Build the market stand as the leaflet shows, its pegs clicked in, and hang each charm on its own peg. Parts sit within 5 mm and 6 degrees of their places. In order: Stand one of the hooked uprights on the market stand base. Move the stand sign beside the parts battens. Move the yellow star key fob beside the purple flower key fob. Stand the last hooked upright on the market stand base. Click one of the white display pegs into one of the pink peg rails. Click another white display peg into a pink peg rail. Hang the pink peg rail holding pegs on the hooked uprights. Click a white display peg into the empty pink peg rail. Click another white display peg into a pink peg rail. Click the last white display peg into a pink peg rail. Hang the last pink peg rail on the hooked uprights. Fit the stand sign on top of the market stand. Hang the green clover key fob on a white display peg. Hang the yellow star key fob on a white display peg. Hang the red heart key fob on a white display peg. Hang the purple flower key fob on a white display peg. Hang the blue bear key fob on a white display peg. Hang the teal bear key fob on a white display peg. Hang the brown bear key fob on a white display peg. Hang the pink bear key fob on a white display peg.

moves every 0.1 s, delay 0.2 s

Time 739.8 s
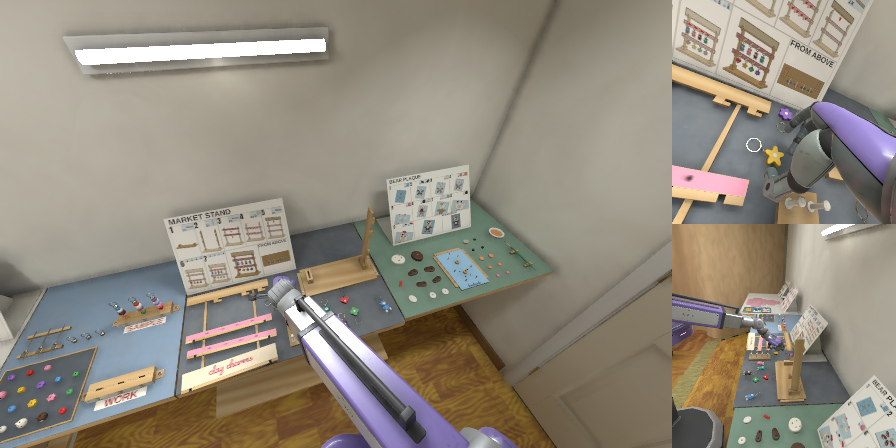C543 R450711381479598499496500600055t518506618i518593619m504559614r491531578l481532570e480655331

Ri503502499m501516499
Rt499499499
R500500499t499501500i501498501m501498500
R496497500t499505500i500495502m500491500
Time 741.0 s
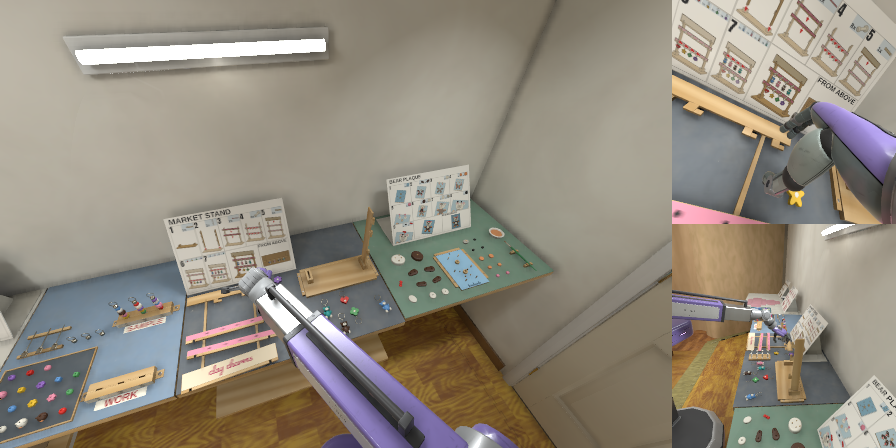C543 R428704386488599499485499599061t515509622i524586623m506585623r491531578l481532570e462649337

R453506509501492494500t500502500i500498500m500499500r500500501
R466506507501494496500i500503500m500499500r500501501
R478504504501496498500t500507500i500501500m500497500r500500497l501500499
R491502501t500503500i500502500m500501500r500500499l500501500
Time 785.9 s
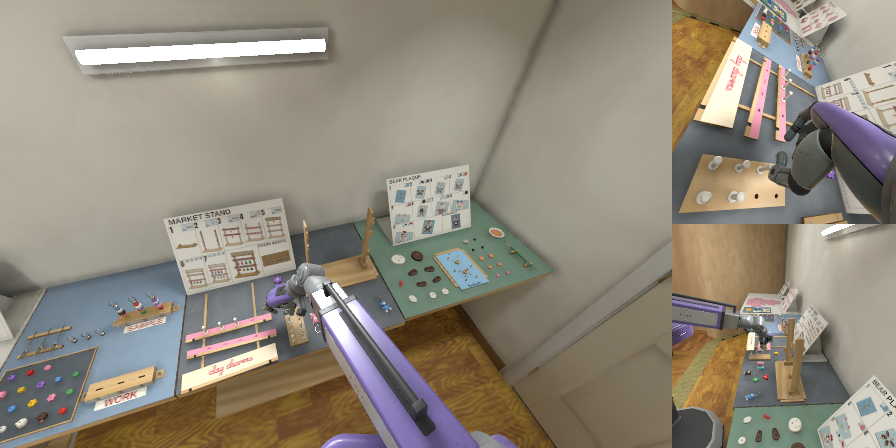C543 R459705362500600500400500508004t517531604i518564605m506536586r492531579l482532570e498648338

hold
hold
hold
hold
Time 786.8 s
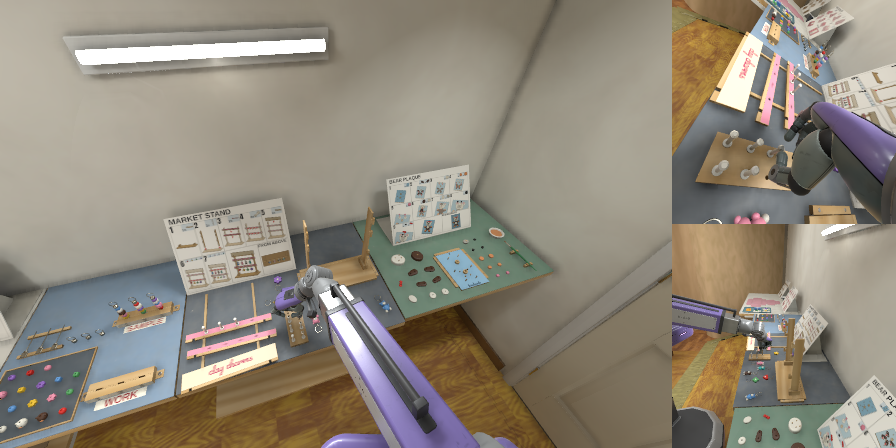C543 R463710362500600500400500504004t517531604i518564605m506536586r492531579l482532570e501651339

R500513499
R501507499
R501503499
hold
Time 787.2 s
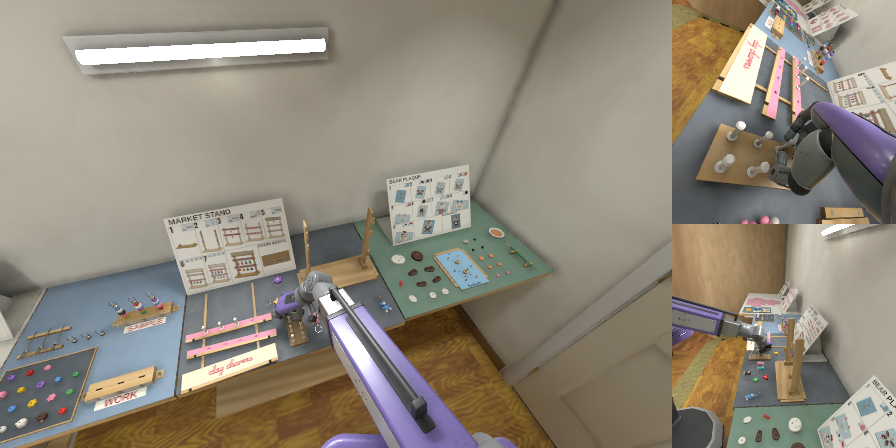C543 R462716362500600500400500504004t517531604i518564605m506536586r492531579l482532570e501657339

hold
Rt500503500i500497500
Rt500505500i501495499
hold
Rt500503500i501495499
Ri500495499
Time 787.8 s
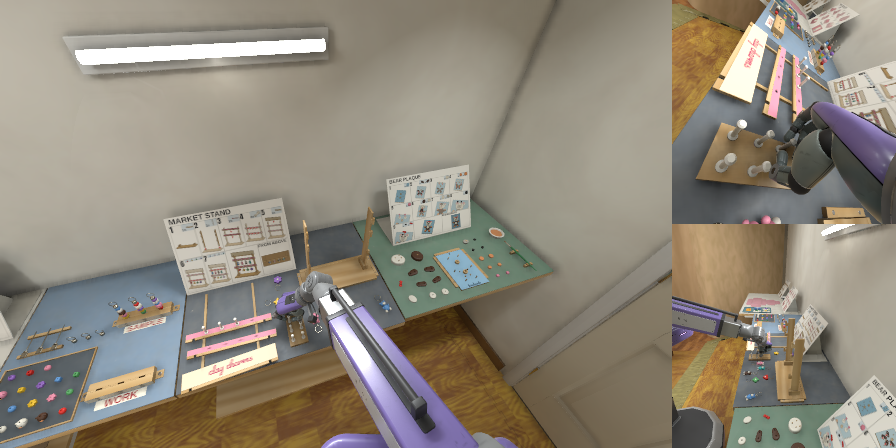C543 R463717362500600500400500504001t517533604i518562605m506536586r492531579l482532570e501657339

Rt500502500i500496499
Rt500502500i501496499
Rt500503500i501496499
Rt500500499i500498499r500500499
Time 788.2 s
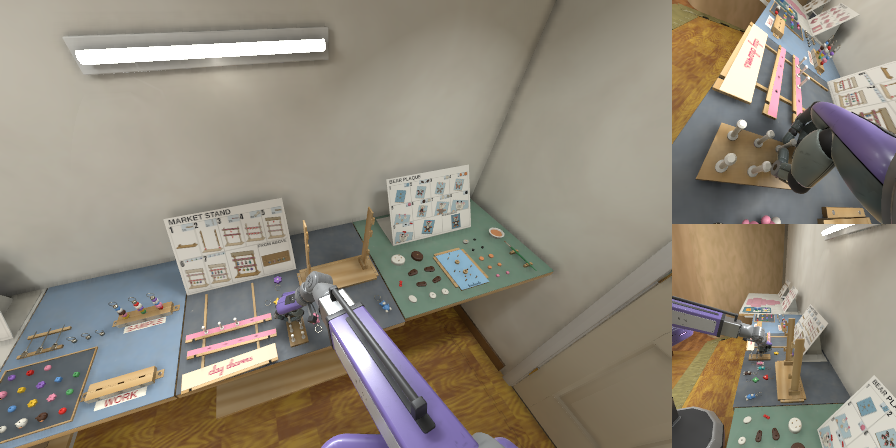C543 R463717362500600500400500504000t517537604i519556603m506536586r492531579l482532570e501657339

Rt501503497i501497498m500499497r500499496l501499497
Rt501505495i501495496m500498496l502499496
Rt501506497m500498496r500499496
R500499499t501506497i501494496m500498496r500499496l502499496
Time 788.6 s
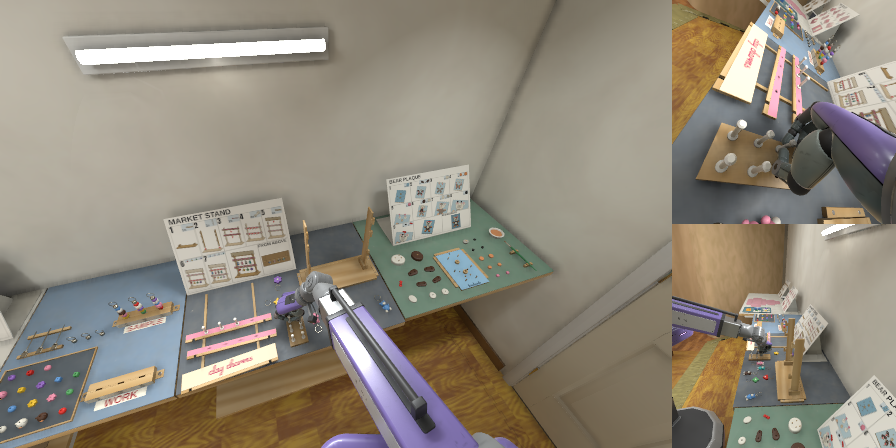C543 R463717362500600500400500504000t518538603i520555603m506535585r492531577l482532569e501657339

R500497499t500506498i501494497m500498496r500499496l501499496
R497493499500501501500m500499496r500499496l501499496
R491488500500502501500m501499496r500499496l501499496
R479485501500504500500t501506497m501499496r500499496l501500497
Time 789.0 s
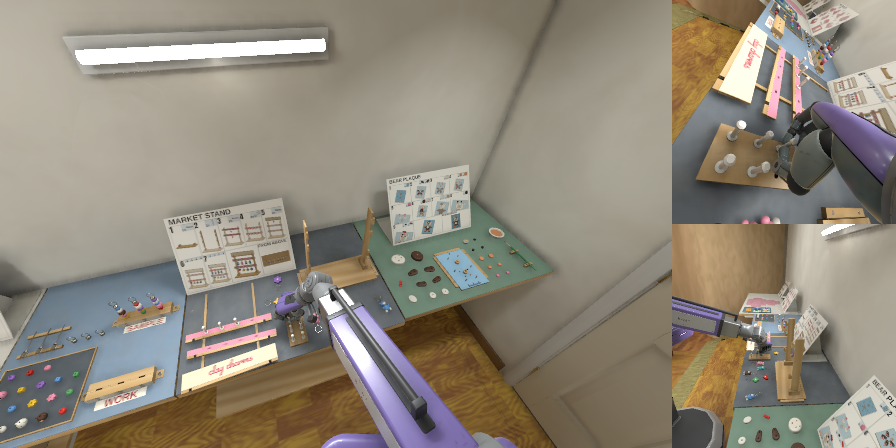C543 R462716362500600500400500504000t518538603i520554603m506533580r492530573l483531564e501657339

R466485503500506500500m500499496r500499496
R455489502500507500500m500499496r500499496l500501498
R449495501500507500500
R450501500501507500500m500500497r500500496l500501498
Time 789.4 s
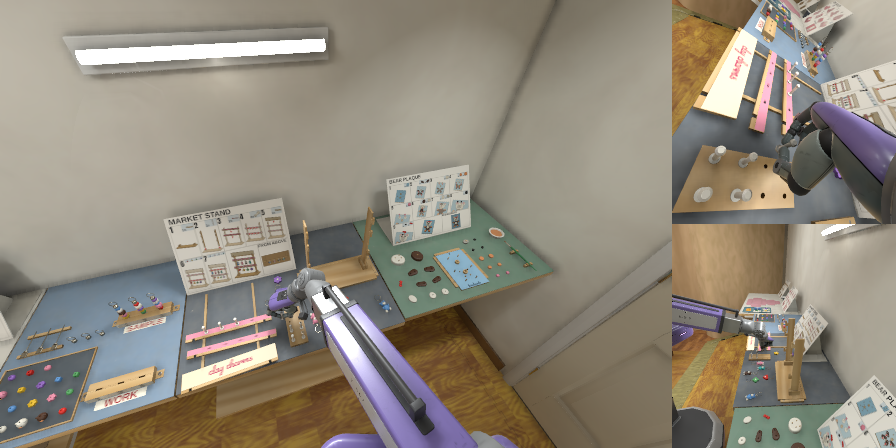C543 R455711363500600500400500509000t517538604i520554603m507532575r492529569l484530560e494653339

R455506499500507501500
R467508498500505501500
R480507498500504501500t502506496m500501498r500501498
R490505498
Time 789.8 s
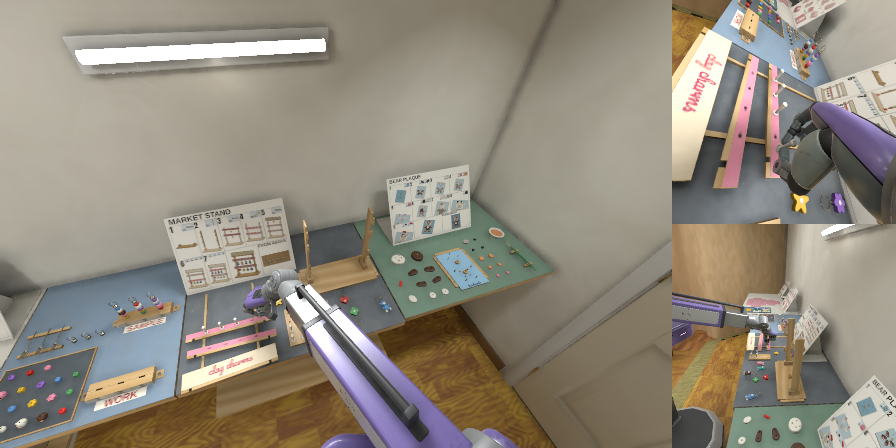C543 R436710364501600500402501518000t517538604i520554603m507532572r492528565l483531557e478652339

hold
hold
hold
hold
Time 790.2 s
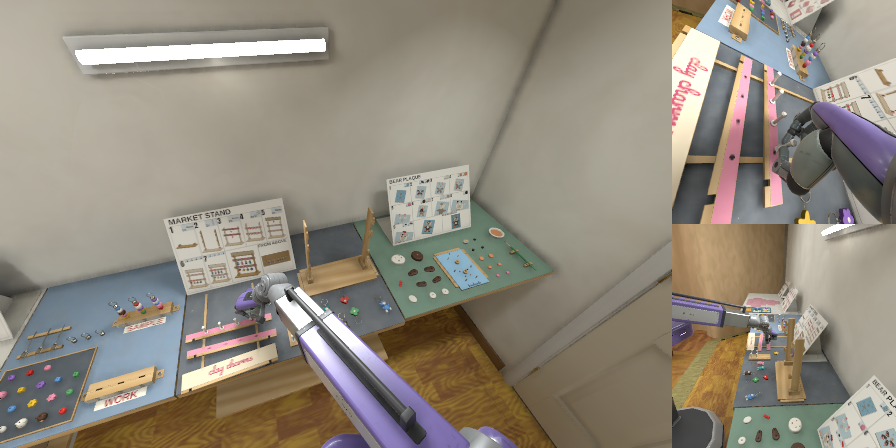C543 R430713363500600500402500522000t518538604i520554603m507532570r492529564l483531557e473654338

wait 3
R500502500500500498500
R501504500499500496500
R500506501499500495500
R500506501499500495500
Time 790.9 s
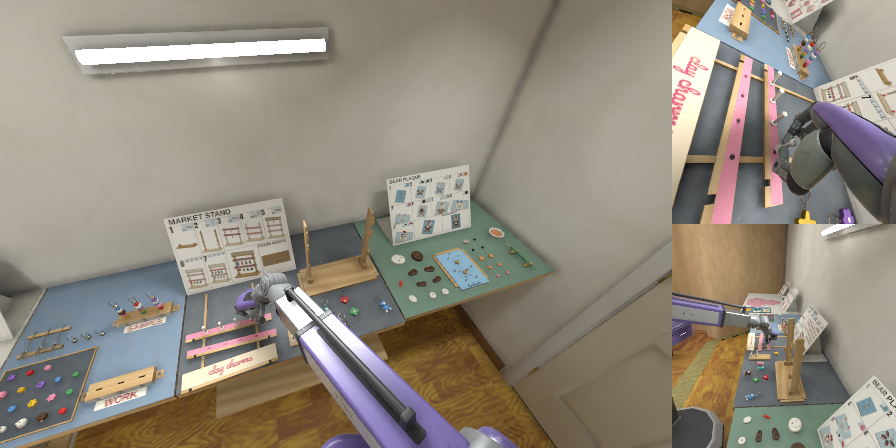C543 R430713364502600500402502522000t518538604i520554603m507532570r492529564l483531556e473654338

R499505501
R499505501
R500505500
R500506500
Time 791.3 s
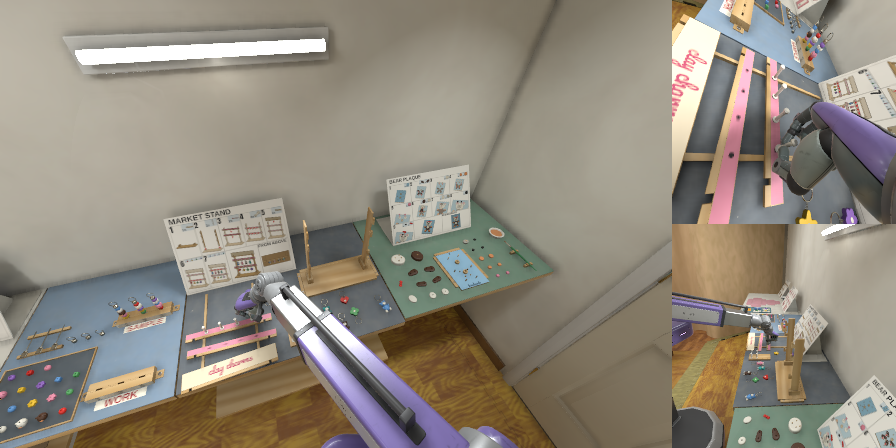C543 R430715364507600498403507522000t518538603i520554603m507532570r492529564l483531556e470655340

R500507499
R501509498
R501510498
R501511499500500500500
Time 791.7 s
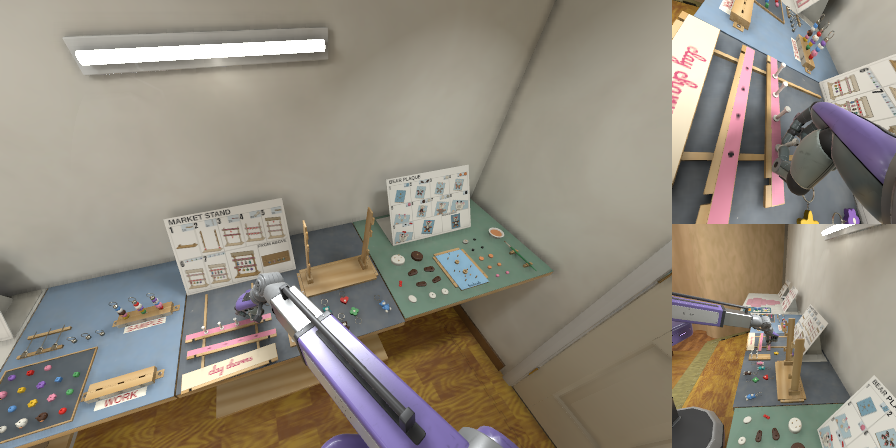C543 R430716365507600498403507522000t518539603i520554602m507532570r492529564l483531556e469656341

R500510499
R500510499
hold
hold
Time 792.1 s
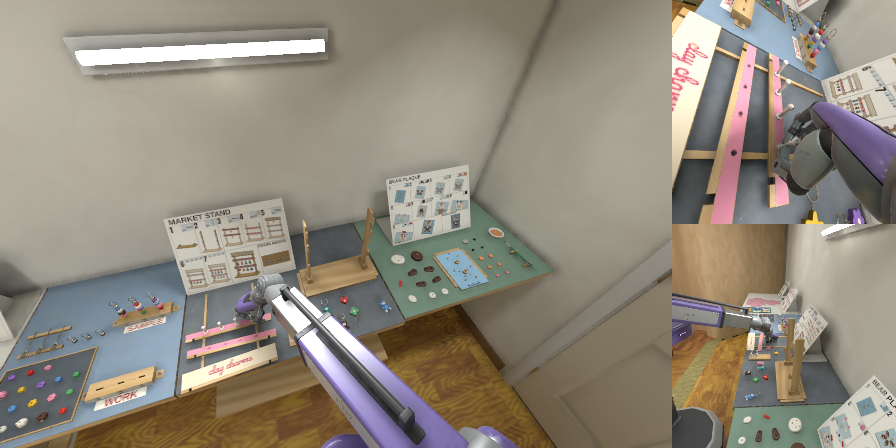C543 R430718365507600498403507522000t518539602i520553601m507532570r492529564l483531556e469658341

hold
R500506499t500503499i500497499
R500505499t500500501i500499500r500500499
R500503499t500499500i500501500r500500501
R500501499r499500500
R500499499t500498500i500501500r500500499
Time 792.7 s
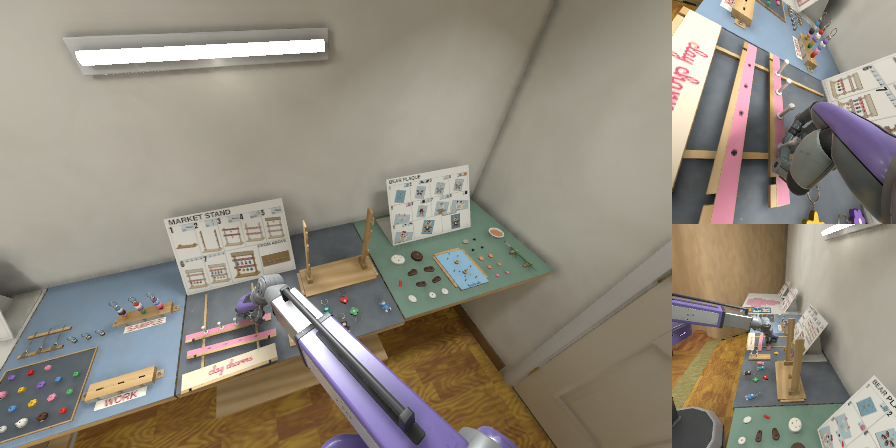C543 R430718365507600498403507522000t518538602i520554601m507533570r492529564l483531556e469658341

R501495499i500501501r500500499
R501489499t500494501i500505502m500500501r500500501l500500501
R501483499t499491501i498510503m500501508r500500503l500500502
R499478498501503500500t499494501m500502509r499501509l499500509
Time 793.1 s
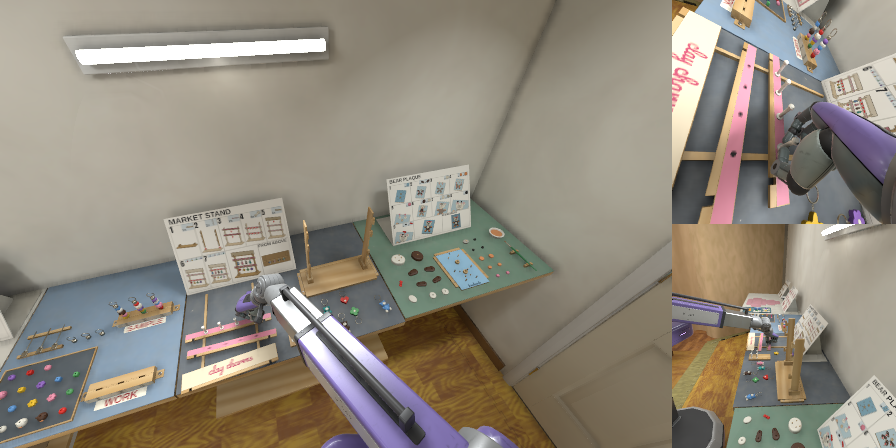C543 R430717364507600498403507522000t518536602i520556601m507533570r492529565l483531557e470657340

R497477497501506501500t499499501i498504502m500502509l499500506
R489480494502512502500m499503508r499501506l500501508
R482485492503518503500t500502500m500501503r500502505l500501506
R477492490502520504500m500501503r500501503l500501502
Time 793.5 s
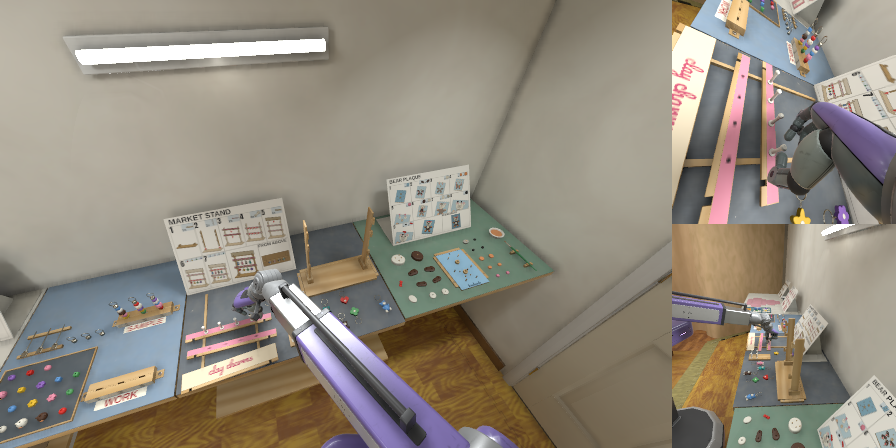C543 R429710364507600498403507525005t517529604i518565605m507534578r492529573l482531563e470651339

R478497490501518505500m500501503r500501502l500501502
R484502492501513504500l500501503
R490503494501508502500m500501502
Rm500500502
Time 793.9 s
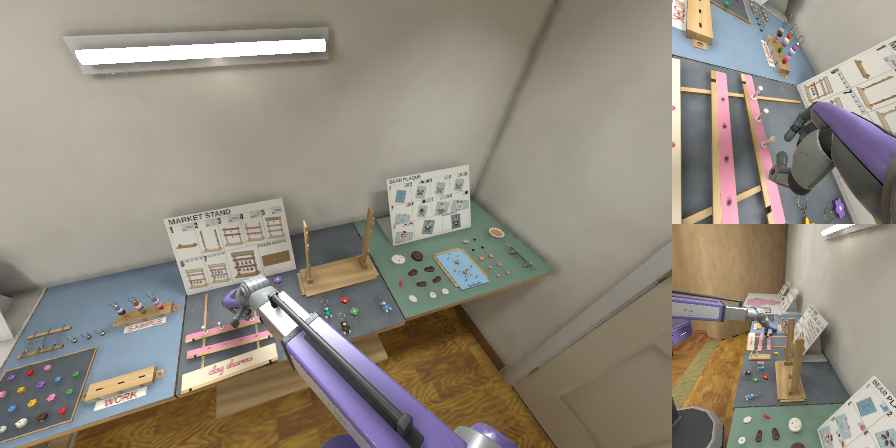C543 R421706361502600500412502548004t517531604i518565605m507536583r492531577l482532567e464648330

R498501498
Rl500500501
hold
hold
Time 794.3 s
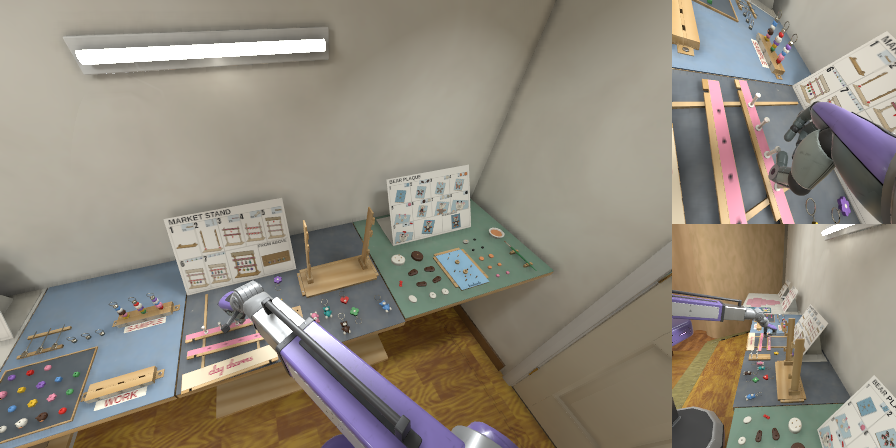C543 R418706360500600500416500554004t517531604i518565605m507536586r491531578l482532570e462649327

Rt500499501i500501502m500501501
Rt501493507i499510509m499505507r499501503l500500502
Rt501481515i500524515m497525529r498508523l499504513
Rt499467516i500532511m496544534r496536541l494523531
R501500499t497468510i504525504m499555525r497561537l491554530
Rt499478503m500544509r498558518l492559515
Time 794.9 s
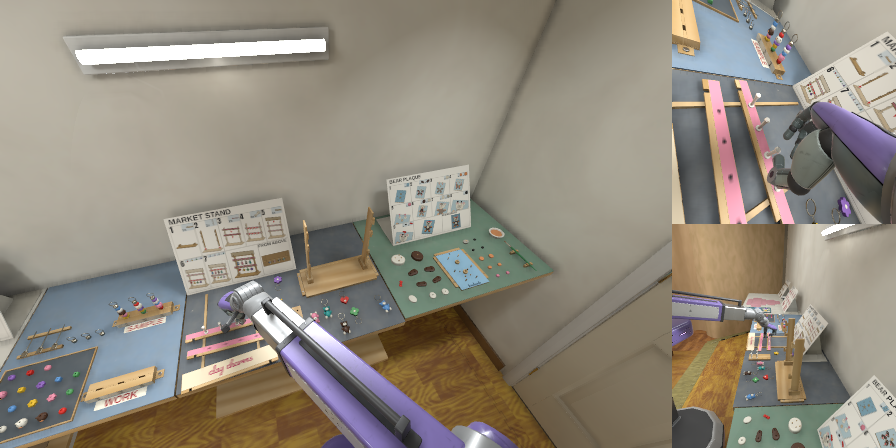C543 R418706360500600500416500554021t518524612i517576615m505543598r490533586l482533574e462649327

Rt500489500i503507499m501526501r500536501l495544498
Rm500512499r500516497l500517495
Rt498498500r500509498l500509496
R500499499500499500500t498505500i500497501m500495500r500501499l500496502
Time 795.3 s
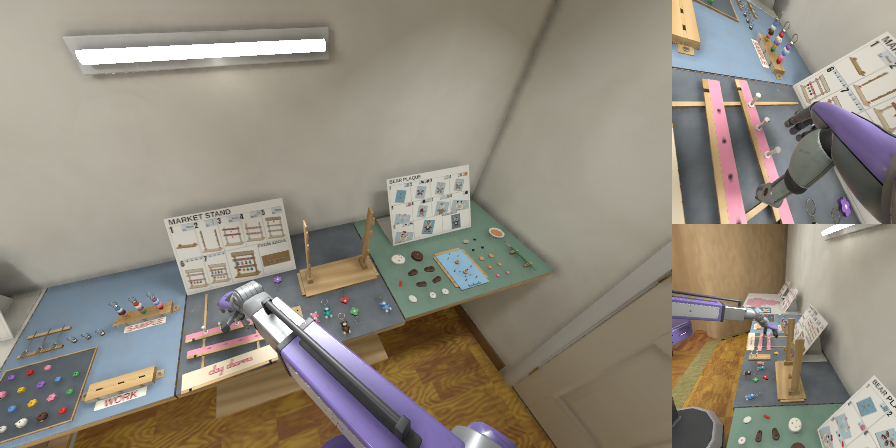C543 R418706360500600500416500554093t517492622i521601619m504601623r487596622l472593603e462649327

R500496499500496499500t499509500i500494502m500490500r500494499l500492503
R500492498501490497500t500511500i500491502m500488500r500490499l500491504
R499487497502482495500t500511500i500490502m500489500r500490499l500493503
R498484497502475494500t500511500i500491502m500489500r500490500l500495502
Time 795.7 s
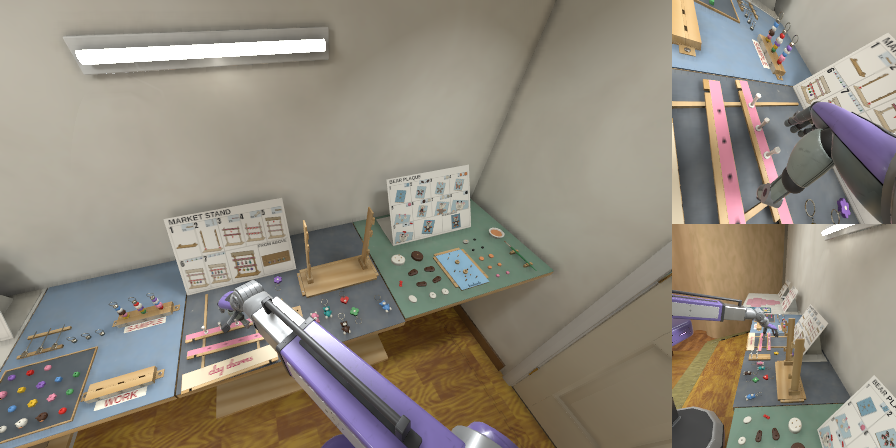C543 R418706360500600500415500552090t515495622i521601620m504599623r488600620l472594602e462649328

R497483496503469493500t500511500i500493501m500489500r500490500l501494502
R497484495503465493500t500509500i500492501m500489500r500489500l501492502
R497486494503463492500t500507500i500491500m500495500r500489500l500496501
R497490495503463493500t500505500m500495500r500495500l500496501
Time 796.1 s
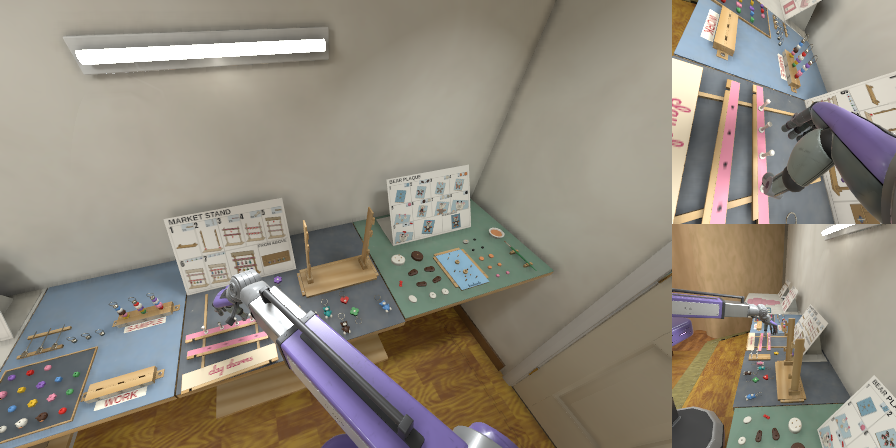C543 R418700359508600505403506524063t515509622i521589623m504585623r488587619l472586605e460643333

R496493494503463493500t500505500i500494500r500496500
R497495494503463494500t500499500i500498500m500499500l500497501
R497497494502463494500t500501499i500495500m500498499
R497499495501463494500t500498500i500499500m500499500l500499500
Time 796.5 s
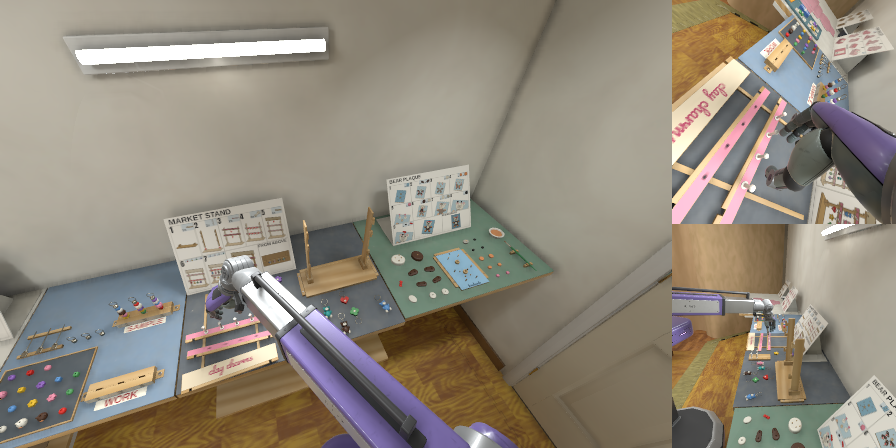C543 R417696358513598515404516476047t515517622i521580623m504577623r488578619l472580607e454638339

R497501495500463494500t500502500i500498500
R497503495498463495500i500499500
R498505496497463496500t500507499i500496500m500498500
R498507497496463496500t500502500i500499500m501500500
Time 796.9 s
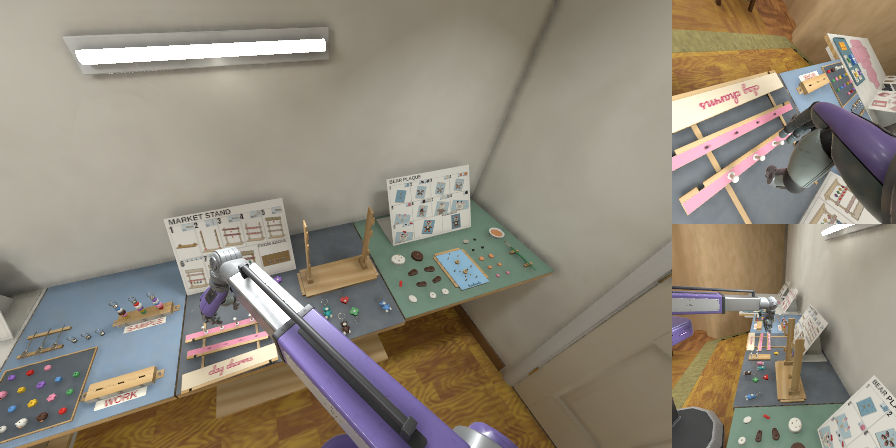C543 R415695357511597523429524433045t515516622i521577623m504576623r488576619l472579607e445636345

R498509498494463496500i500501500m500501500
R498512499492464497500m500501500
R498514501490465497500
R498515502489467498500
